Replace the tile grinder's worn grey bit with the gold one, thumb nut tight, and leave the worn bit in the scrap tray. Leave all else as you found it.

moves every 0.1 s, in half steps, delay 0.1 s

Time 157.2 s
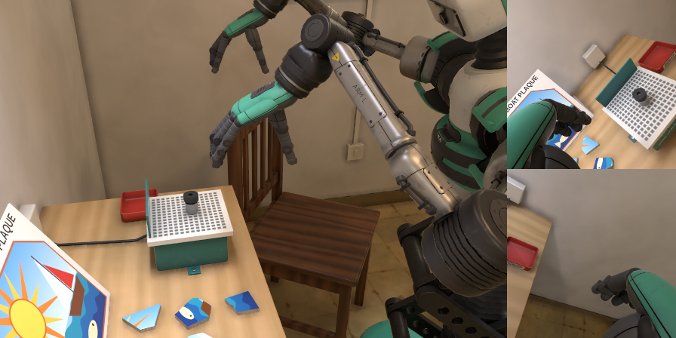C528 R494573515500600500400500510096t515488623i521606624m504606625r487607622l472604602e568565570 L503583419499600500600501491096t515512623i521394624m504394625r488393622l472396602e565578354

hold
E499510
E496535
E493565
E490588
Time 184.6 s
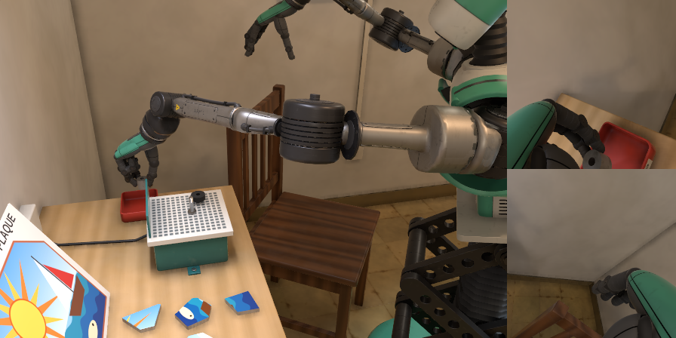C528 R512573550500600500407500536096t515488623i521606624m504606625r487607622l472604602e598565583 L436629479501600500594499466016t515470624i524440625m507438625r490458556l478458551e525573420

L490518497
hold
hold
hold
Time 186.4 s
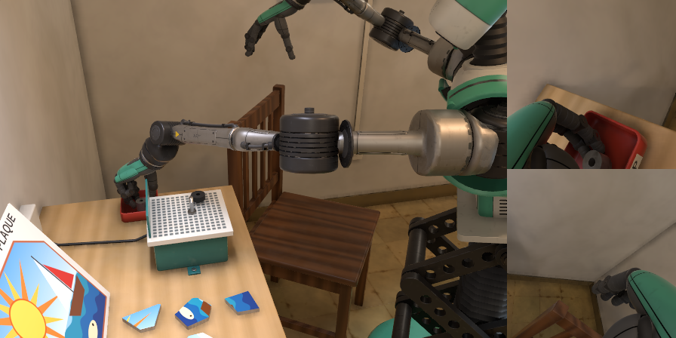C528 R512573550500600500407500535096t515488623i521606624m504606625r487607622l472604602e598565583 L436641479500600500594500466019t515472624i524439625m507437625r490458556l478458551e524577419

Lt500501500i500498500m500498500
L500500500500502500500t500502500i500497500m500498500
L500496500t500505500i500493500m500493500r500500501l500501501
L500476500t500511500i500488500m500488500r500502503l501503503
L504454499t500510500i500488500m500488500r500501506l500501504
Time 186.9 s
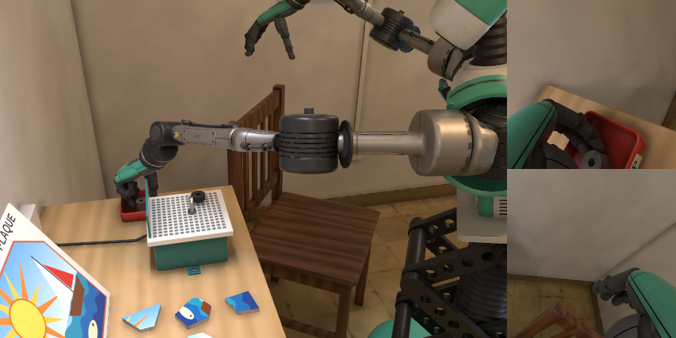C528 R512573550500600500407500535096t515488623i521606624m504606625r487607622l472604602e598565583 L436640479500600500594500465028t515476624i524433625m507432626r490459557l478459551e524576419

L517450500500498500500t500506500m500493500r500501504l500501503
L539460502r500500503l500500505
L574472502i499499500r500500502
L604478503499498498500r500500502l501500504e515454428
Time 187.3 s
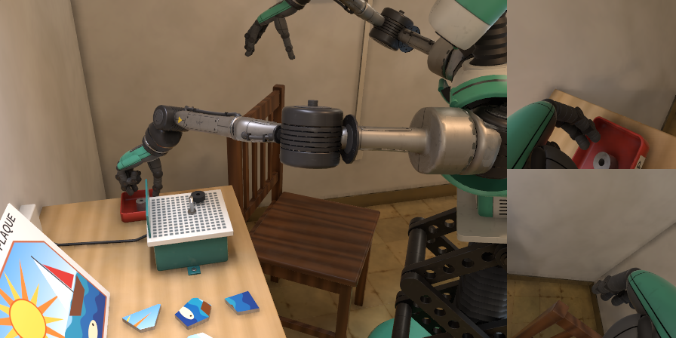C528 R512573550500600500407500535096t515488623i521606624m504606625r487607622l472604602e598565583 L442631479499600500594501466046t515484624i524423625m507423626r490460562l478461557e525570410

L618486502r500500502e518460433
L615496503499498498500r500500502e518470446
L593506503r500500502
L570512503499498498500
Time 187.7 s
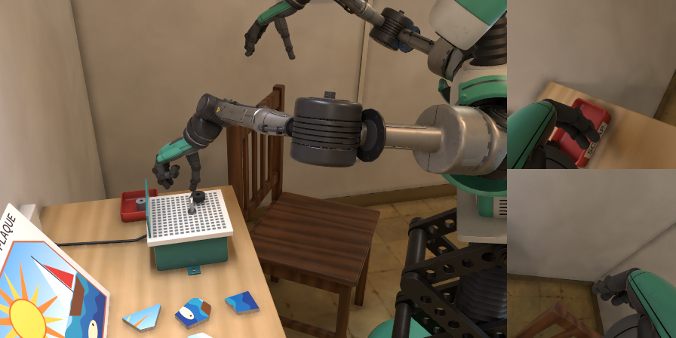C528 R512573550500600500406500535096t515488623i521606624m504606625r487607622l472604602e598565583 L465629480499600500595501468046t515484624i523423625m507423626r490460565l479461559e529563398

L541524501
L515528501
L504520500
hold
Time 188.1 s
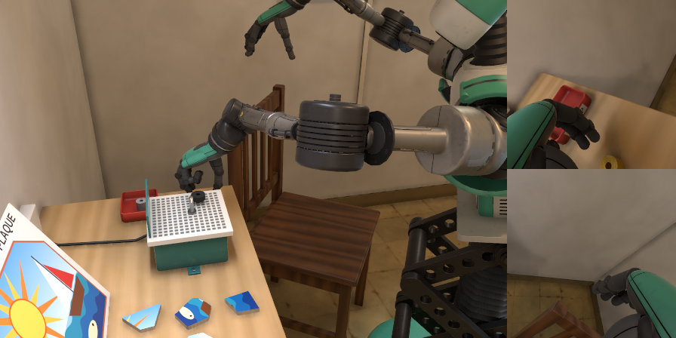C528 R512573550500600500407500535096t515488623i521606624m504606625r487607622l472604602e598565583 L472634480500600500595500469046t515484624i523423625m507423626r490460566l479461559e529565396

hold
hold
L498514501t500497500i500502500m500503500
L494528502t500492500i500508500m500509500
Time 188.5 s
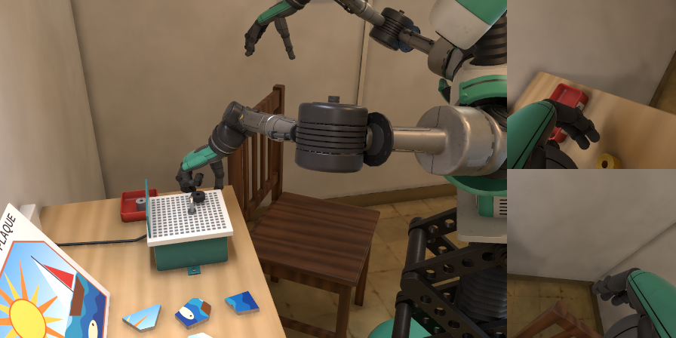C528 R512573550500600500407500535096t515488623i521606624m504606625r487607622l472604602e598565583 L472635480500600500595500469045t515483624i523423625m507423626r490460566l479461559e529565397

L496534501t500488500i500511500m500513500
L498528501t500489500i500512500m500513500
L500518500t500490500i500510500m500506499
L502510499t500502500i500505500m500504499
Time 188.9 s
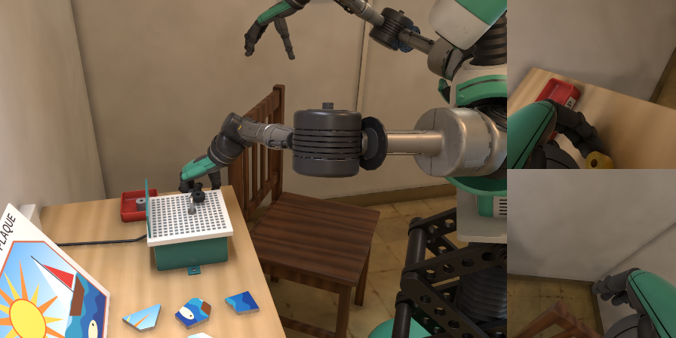C528 R512573550500600500407500535096t515488623i521606624m504606625r487607622l472604602e598565583 L471641480500600500595500469020t515472624i523437625m507437626r490460566l479461559e528568398

Lt500499499i500500499
Lt501492497i499502498m499506498r500500498l500500498
Lt501483495i499505498m499508497r500500497
Lt501483495i499506498l501500497
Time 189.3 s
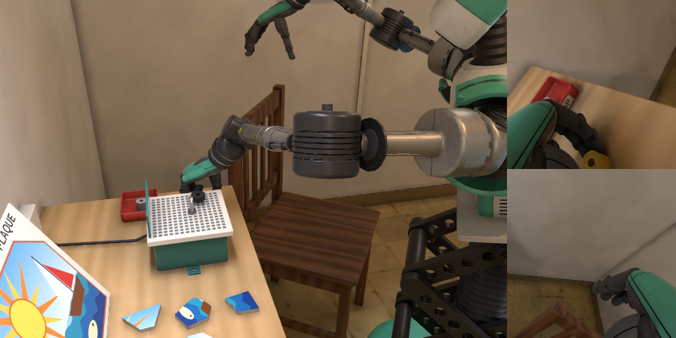C528 R512573550500600500407500535096t515488623i521606624m504606625r487607622l472604602e598565583 L472642480500600500595500469017t516471623i523439624m506438625r490460564l479461558e528568398

Lm500509497r500500497
L499494498t500490498i500504499m500506498r500500497l501500498e501490502
L499470498l500500498
L499442498500498500500r500500497l500500498
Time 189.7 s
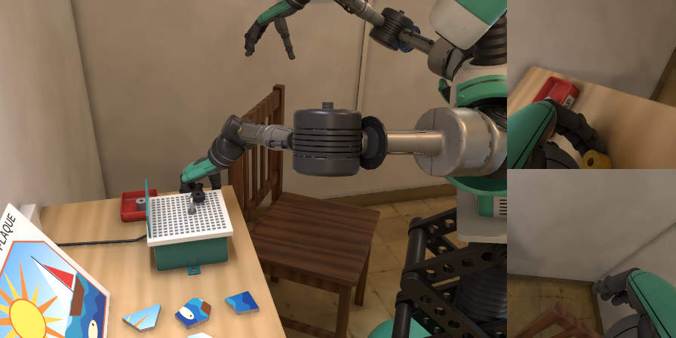C528 R512573550500600500407500535096t515488623i521606624m504606625r487607622l472604602e598565583 L472640480500600500595500469017t516470624i523439624m506438625r490460561l479460555e528566398

L499410481500494500500t500489497m500507497l500500498
L500394460500492500500r500499497l500499498e522464457
L498396432500490500500t500487496i499505499m500508497l500499498e534466442
L498412409499490498500t500485495l500499498e540478429
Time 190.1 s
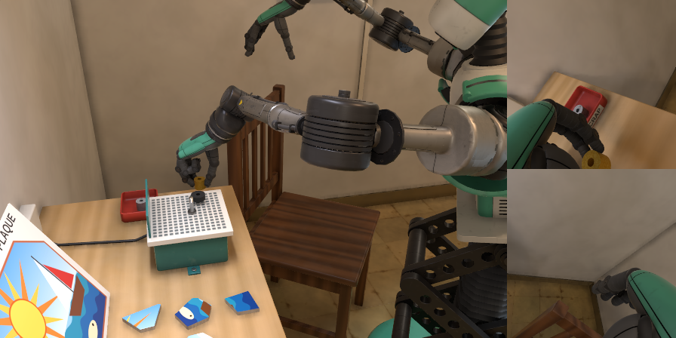C528 R512573550500600500407500535096t515488623i521606624m504606625r487607622l472604602e598566583 L471620472499600500597501474017t515470624i524439624m506438625r491460557l479460553e533560389

L497430396499490498500t501484495i499506498m499509496r499499499e544494424
L499448396499490498500t501483495i499508498m499511496l500499499e545504427
L499468408r499498499e539512440
L498484428500496500500e532516454
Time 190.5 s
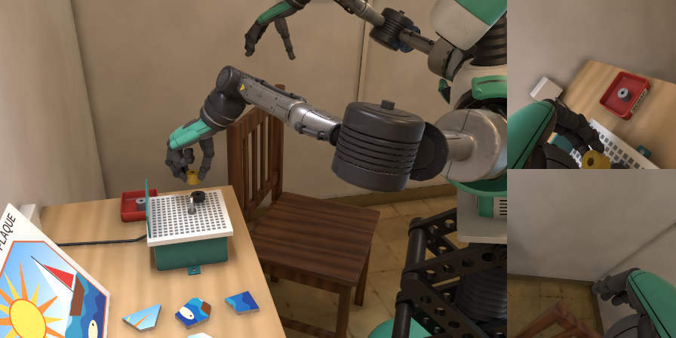C528 R512573550500600500407500535096t515488623i521606624m504606625r487607622l472604602e598566583 L471608451500600500598500480016t515470624i524440625m506438626r490458556l478459551e542560374

L499502453e521512471
L500514477
L501512491
hold
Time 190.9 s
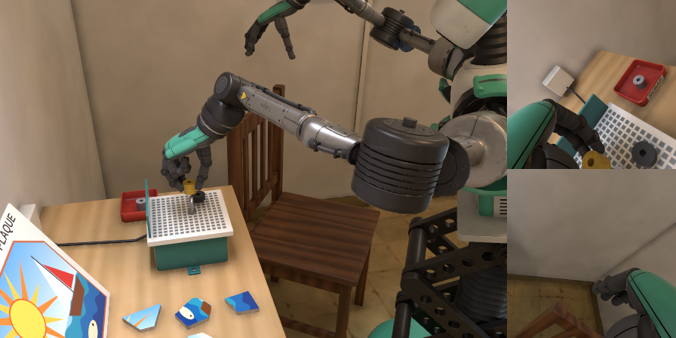C528 R512573550500600500407500535096t515488623i521606624m504606625r487607622l472604602e598565583 L471610445500600500598500481016t515470624i524440625m506439626r490457556l478458551e545562370

hold
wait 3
L501502502
L501506502
L501510502
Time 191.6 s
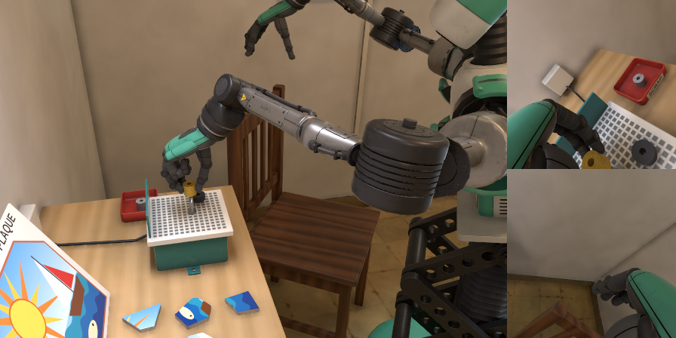C528 R512573550500600500407500535096t515488623i521606624m504606625r487607622l472604602e598565583 L471610445500600500598500481016t515470624i524440625m506439626r490457556l478458551e545562370

L501510502
L502510499
L502510499
L502512499
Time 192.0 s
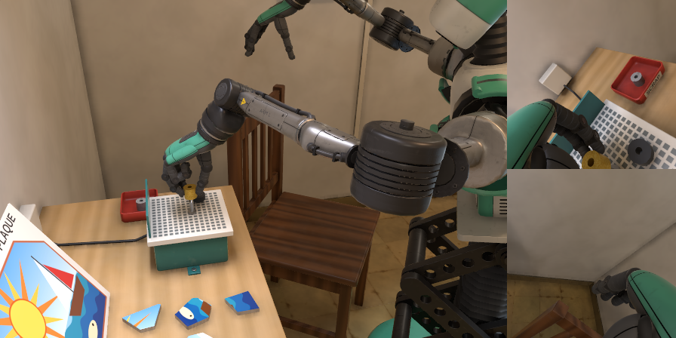C528 R512573550500600500407500535096t515488623i521606624m504606625r487607622l472604602e598565583 L471613445500600500598500481016t515470624i524440625m506439626r490457556l478458551e545563370

L500510500
L500510500
L500510500
L502510499
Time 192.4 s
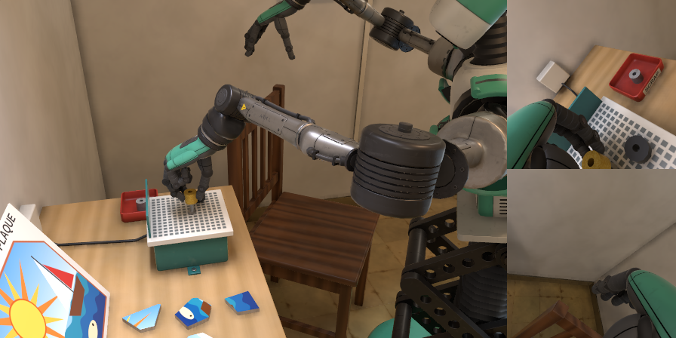C528 R512573550500600500407500535096t515488623i521606624m504606625r487607622l472604602e598565583 L471615445500600500598500481016t515470624i524440625m506439626r490457556l478458551e544564370

L502510499
L500510500
L500510500i498508497
L500510500
